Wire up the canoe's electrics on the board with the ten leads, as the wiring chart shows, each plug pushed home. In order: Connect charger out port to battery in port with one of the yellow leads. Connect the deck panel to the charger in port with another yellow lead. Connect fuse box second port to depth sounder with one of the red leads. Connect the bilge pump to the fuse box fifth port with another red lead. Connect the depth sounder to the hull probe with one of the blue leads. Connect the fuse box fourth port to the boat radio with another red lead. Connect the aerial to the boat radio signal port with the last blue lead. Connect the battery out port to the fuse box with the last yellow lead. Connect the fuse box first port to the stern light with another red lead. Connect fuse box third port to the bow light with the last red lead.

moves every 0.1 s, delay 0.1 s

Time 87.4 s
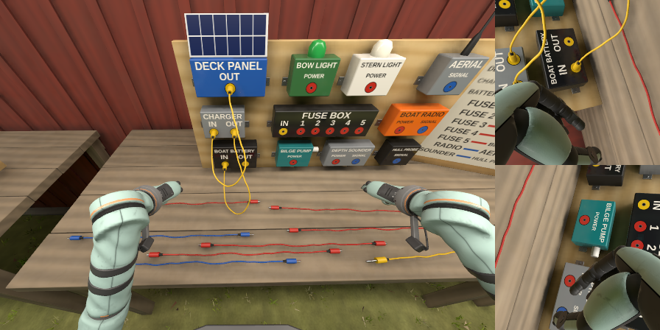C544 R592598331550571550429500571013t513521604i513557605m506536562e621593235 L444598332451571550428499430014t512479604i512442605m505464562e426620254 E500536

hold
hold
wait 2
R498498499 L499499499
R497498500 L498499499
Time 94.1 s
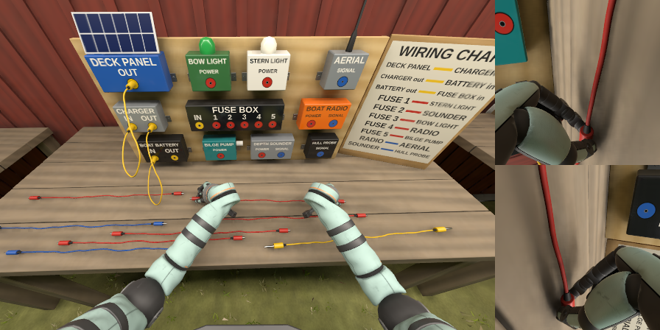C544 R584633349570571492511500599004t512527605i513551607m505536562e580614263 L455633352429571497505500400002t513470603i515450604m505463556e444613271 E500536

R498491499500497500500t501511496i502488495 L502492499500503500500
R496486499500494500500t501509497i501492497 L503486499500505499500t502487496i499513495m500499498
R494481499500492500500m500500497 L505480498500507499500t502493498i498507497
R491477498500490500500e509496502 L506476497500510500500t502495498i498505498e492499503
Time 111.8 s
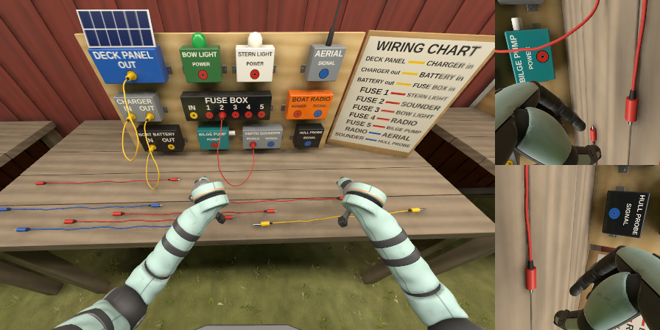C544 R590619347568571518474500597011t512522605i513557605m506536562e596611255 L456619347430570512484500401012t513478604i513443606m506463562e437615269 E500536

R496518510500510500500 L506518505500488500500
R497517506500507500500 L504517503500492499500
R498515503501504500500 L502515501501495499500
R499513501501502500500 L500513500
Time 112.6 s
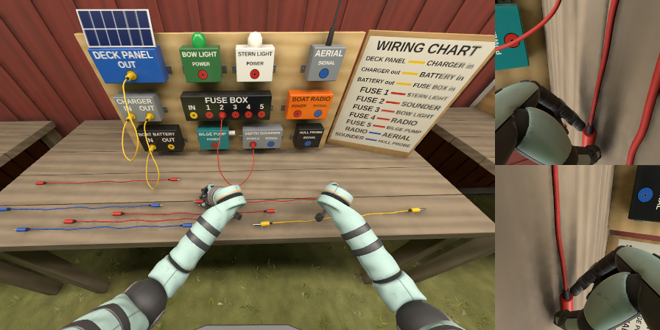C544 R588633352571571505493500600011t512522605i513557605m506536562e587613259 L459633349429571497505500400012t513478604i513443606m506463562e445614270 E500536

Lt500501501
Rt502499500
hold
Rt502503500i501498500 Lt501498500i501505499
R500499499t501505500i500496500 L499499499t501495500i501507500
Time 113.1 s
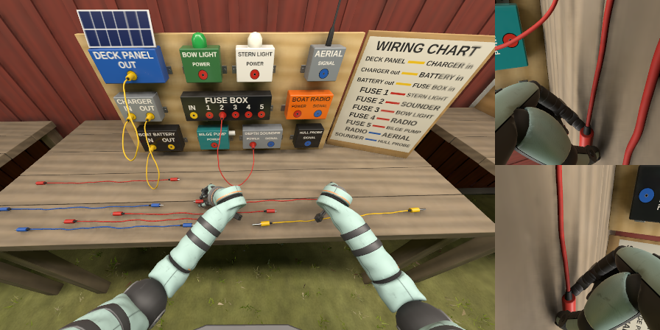C544 R588633352571571505493500600011t511523604i512557605m506536562e587613260 L459634350429571496505500400012t512477605i512443606m506463562e445614271 E500536

R501498499 L499498498
Rt501505500i501495500 Lt501495500i501506500
Rt501505500i501495500 Lt500495500i501507500
R500498499t501505500i501495500 L500499499t500499500i500505499
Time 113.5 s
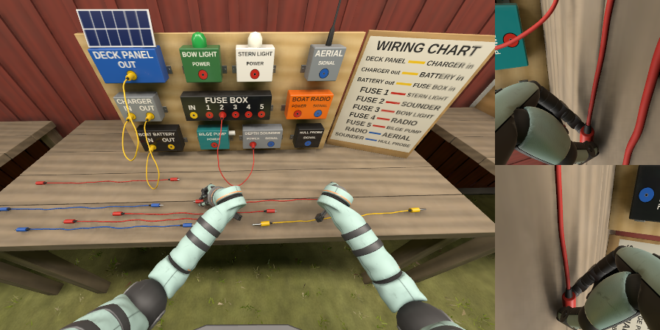C544 R588633352571571505493500600005t512527605i513553605m506536562e587613259 L459633349429571497505500400005t513473605i513449606m506463562e445614270 E500536

Rt501503500i501494500 Lt501493497i502510496m500500499
R499496499500499500500t501507498i501492498 L500496499500501500500t502485494i503517492m500500497
R498492499500497500500t501513495i502486495m500500498 L501492499500503500500t503479492i504520491
R496486498500495500500i502488495m500500497 L503486499500505500500t501485495i502513495m500500497
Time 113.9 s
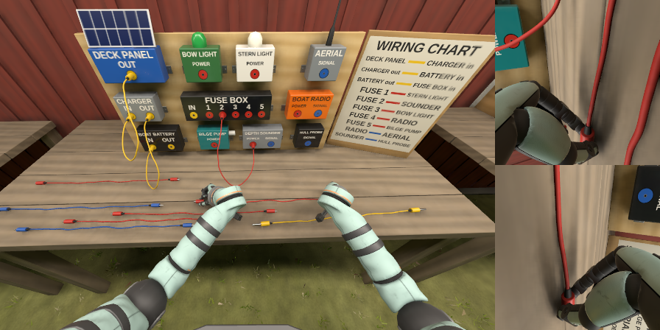C544 R588632352571571506491500600002t513529605i513551606m506537562e588613259 L459632349429570497504500400003t513473604i513452605m506463560e445614270 E500536

R495480497500494500500t501509497i501492497 L504481498500507500500t501491497i501508497m500500497
R493476496500491500500m500500497 L505477496500509499500
R490473495500489500500 L507474495500511499500m500500497e492499502
R487472492499487500500m500500497 L509473493500514500500
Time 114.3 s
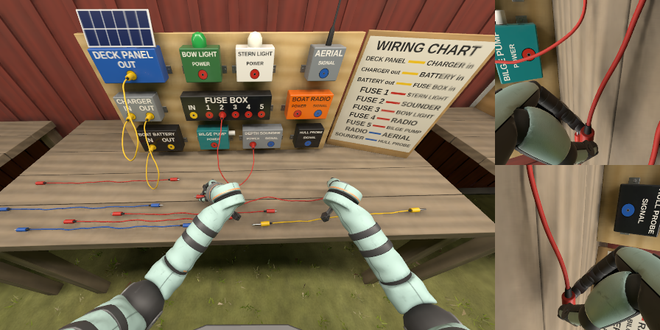C544 R586624351569571514480500598002t512530604i513551605m506537558e590612258 L461624349430571506492500400003t512473604i513451605m506463557e444614270 E500536

R485472490499486500500 L509473490499515500500t501490497m500500498
R483472488499485501500t501511496i502489496m500500497e511495499 L510473487499516499500t502488496i502511496m500500498
R482471486499484501500t501513495i502487495e511494500 L510473486499517499500t502486495i502513495m500500498
R481471486500484501500t502515494i503486494m500500498e510494501 L510473486500517500500t502484494i503515494e487497506
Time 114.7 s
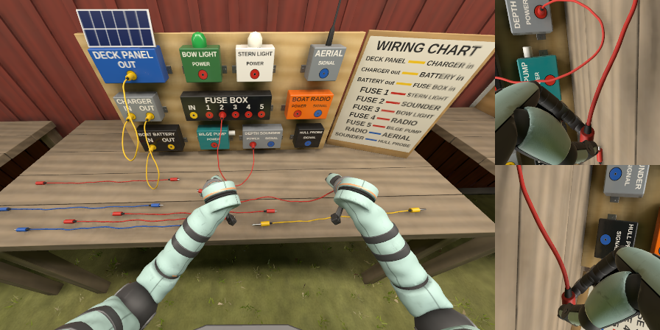C544 R579612347564572528458501591001t512530604i513551605m506537555e594611258 L466613345434572522468499405003t513472604i513451605m506463554e441614270 E500536

R481471486500484500500t502517494i503484494m500501498 L510473486500516500500t502482494i503517493m500499499e482492512
R481471486499484500500t502518493i503482493 L510473487499516499500t502481493i503519492e485491512
R481471486499484501500t503519492i503481492 L510473487499517499500e493494509
R481472486499484501500 L510473486499517499500e497495508
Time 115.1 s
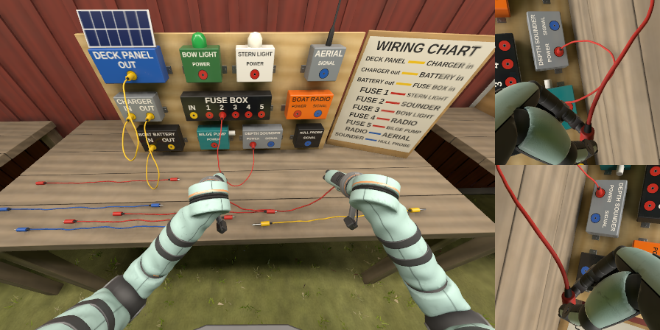C544 R570600342555572543437501578001t512530604i514551605m506538553e598608258 L471601340442572538445499417002t513471604i516451606m506462553e435612273 E500536

R482471486499484501500 L510473486499517499500i500520491e495492511
R482471487499484501500 L511472486499517500500e498491512
R482471487499484501500t509514494i493483491 L510473487499516500500t507482493e504493510
R484474488499485501500t507512495i492487494 L509476488499515499500e503493510
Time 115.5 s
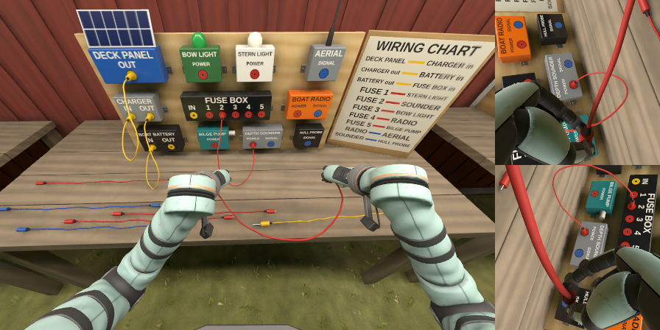C544 R561588336542573554420501560000t507537601i524547605m506538553e601604263 L477590334454573551425499434002t510471604i513451605m506462553e433609277 E500536

R486478490499488501500i494485493 L507480490499513499500t506484494i503516493e497491512
R490484493500491500500i500482492 L505485493500509499500t502490497i501510497m500500499e498492510
R493489495500494500500 L503490495500505499500t500492497i501508497e501496505
Rt507511497i500487495 L501494496500503500500
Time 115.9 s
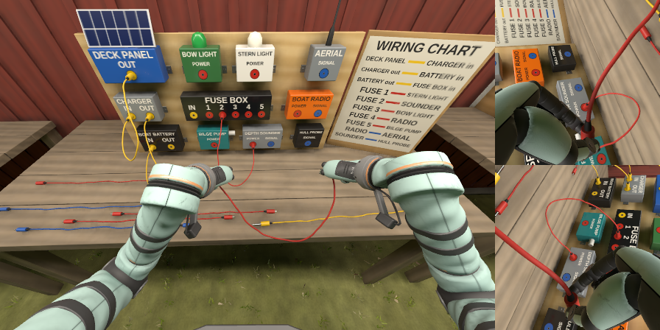C544 R556580333532573560411502546000t506533602i517550605m506538553e604598268 L480583331464574557415499448003t515472604i513451606m506462553e434606281 E500536

Rt506505499i495494498 Lt499492498
R499498499
Rt506507498i499493497
Rt503509498i501491497
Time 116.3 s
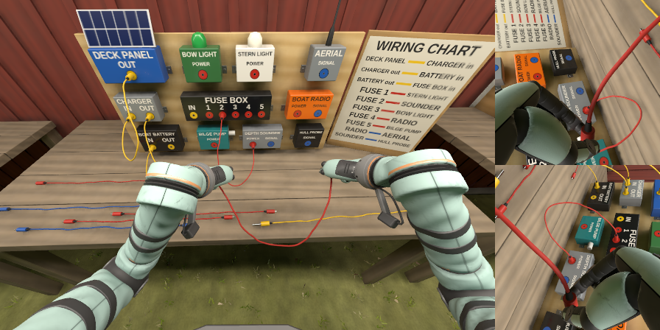C544 R555580333531574560411501545002t509530604i513551605m506538553e605597269 L480582330465574558414499449004t514473604i513451605m506462552e434606282 E500536

Rt501509497
hold
hold
hold
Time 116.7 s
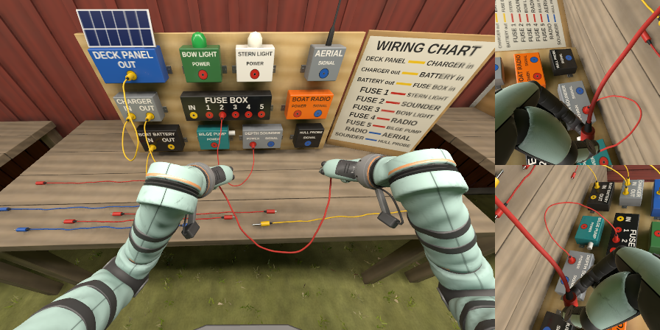C544 R555580333531574560411501545002t508530604i513551605m506538553e605597269 L480582330465574558414499449004t514473604i513451605m506462552e434606282 E500536

hold
hold
hold
hold
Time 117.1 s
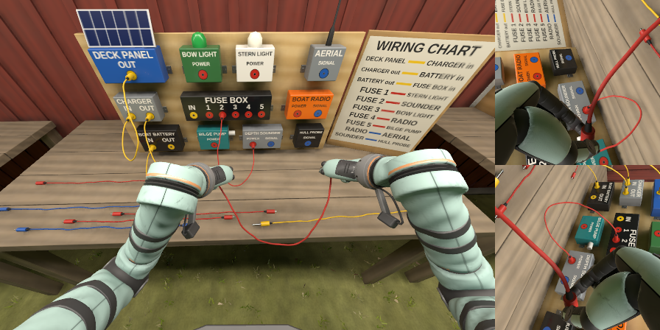C544 R555580333531574560411501545002t508530604i513551605m506538553e605597269 L480582330465574558414499449004t514473604i513451605m506462552e434606282 E500536

Lt499491497
hold
hold
hold
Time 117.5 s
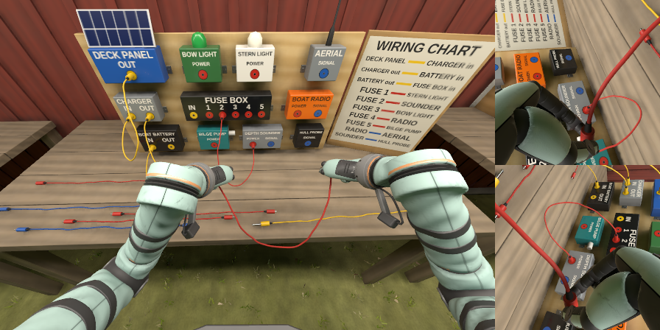C544 R555580333531574560411501545002t508530604i513551605m506538553e605597269 L480582330465574558414499449004t513472604i513451605m506462552e434606282 E500536

hold
B502502500
B509510500
B519522500
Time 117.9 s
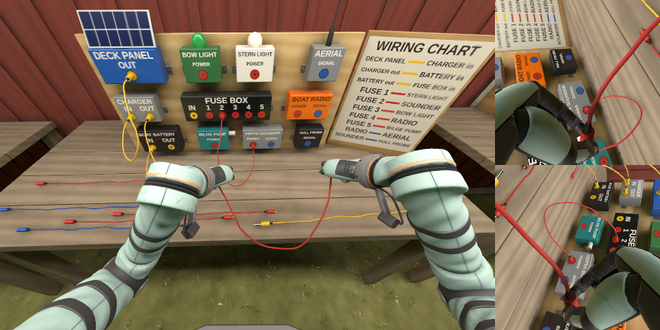C544 R555580333531574560411501545002t508530604i513551605m506538553e604597269 L480582330465574558414499449004t513472604i513451605m506462552e434606282 E500536

B529532500
B535538500
B536540500
B533537500
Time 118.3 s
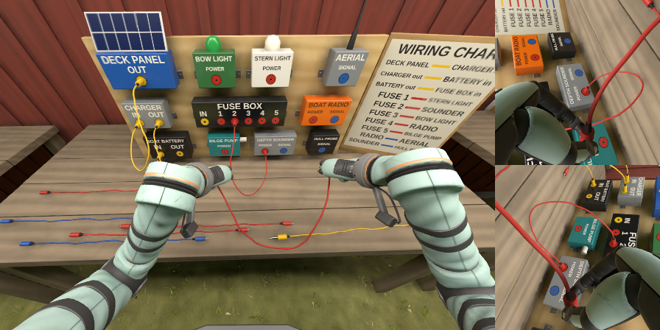C544 R555580333531574560411502545002t508530604i513551605m506538553e607597267 L480582331465574558414499449004t513472604i513451605m506462552e436606279 E500536

B527529500
B517518500
B506507500
hold
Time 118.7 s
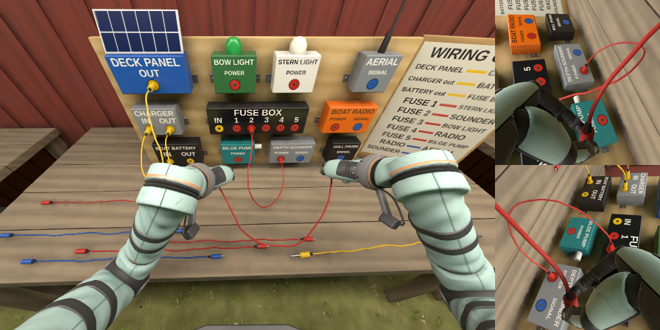C544 R556580332532574560411502545002t508530604i513551605m506538553e607596266 L481582329465574558414499449004t513472604i513451605m506462552e437606280 E500536

hold
hold
hold
hold
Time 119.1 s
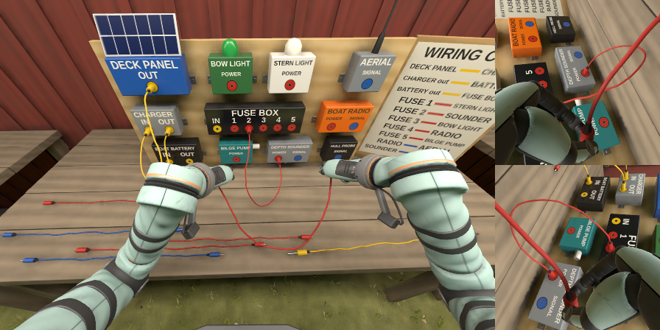C544 R555580333531574560411501545002t508530604i513551605m506538553e604597269 L480582330465574558414499449004t513472604i513451605m506462552e434606282 E500536

hold
hold
hold
hold
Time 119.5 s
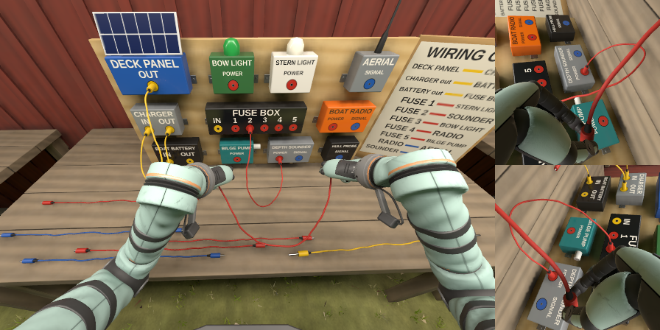C544 R555580333531574560411501545002t508530604i513551605m506538553e605597269 L480582330465574558414499449004t513472604i513451605m506462552e434606282 E500536

hold
hold
hold
hold
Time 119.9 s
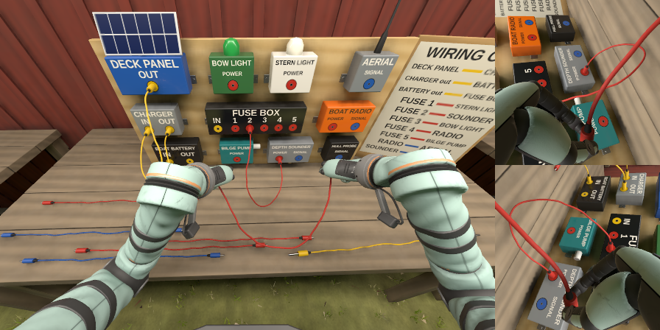C544 R556580333531574560411501545002t508530604i513551605m506538553e605597269 L480582330465574558414499449004t513472604i513451605m506462552e434606282 E500536

hold
hold
R497498503500498500500 L500503503500502500500
R495498508500496500500 L502509508500504500500
R492498514500493500500 L505517515500508500500
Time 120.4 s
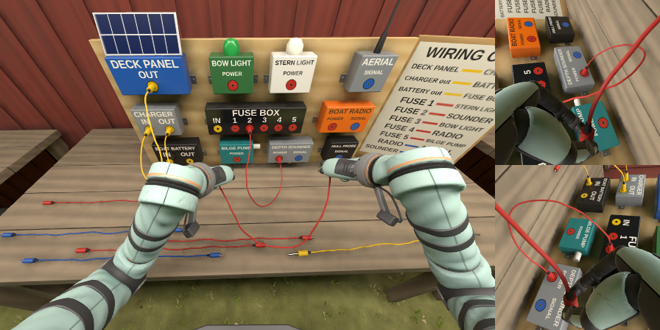C544 R555580334530574560410501543002t508530604i513551605m506538553e604597269 L481583332466574558413499451004t513472604i513451605m506462552e433606282 E500536

R490499520500489500500 L507524521500512499500t500490497i502510497
R487498525500486501500e485500514 L508530527499514499500t500488496i502512496
R485498529499485501500t500510497i502489496e482499518 L510535531499516499500t500486495i502514495
R485498530499484501500t500512496i503487495e482495520 L511537533500518499500t501484495i503516494
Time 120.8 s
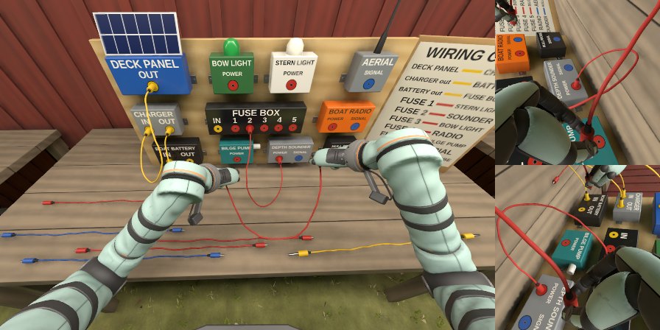C544 R550580344518575564404501527001t508530603i513551605m506538553e600596274 L485595342477575562406498467003t512472604i513451605m506462552e423604281 E500536

R485498531500484501500t500514495i503485495e483493520 L510536534500517499500t501482494i503518493
R487498531501486501500t502516494i502484494e483492521 L509532533500515498500t502481492i503520491
R489498530500489500500t504517494e482490520 L508527532500513498500
R492498527500492500500t506517494i500485494e484490518 L505518529500510499500
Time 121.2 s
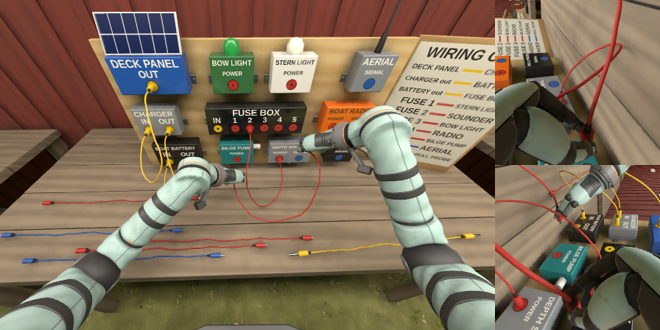C544 R544580358503576566400500505000t502533602i516548605m506538553e593593282 L490611357493575565400500490002t512471604i515451606m506462552e420602281 E500536

R494497523501495500500e486491514 L503510524500506500500
R497498516t514514496i501485493 L502505517
R499498510 L501499511
R500498506500500500500t515512497i503488494 L500498506t505486495i499518492
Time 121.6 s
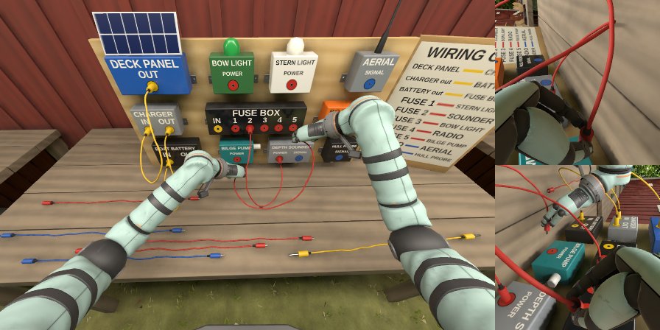C544 R542580368499575566400500498000t499533601i513547604m506538553e588589289 L492616367498576565400500497000t509469603i517451606m506462552e423598286 E500536

R500498503t513507499i501494497 Lt505492498i498512495
Rt511506499i501496498 L500498500t505494499i497510496
Rt507507498
Rt503508498i500493498 Li500510497
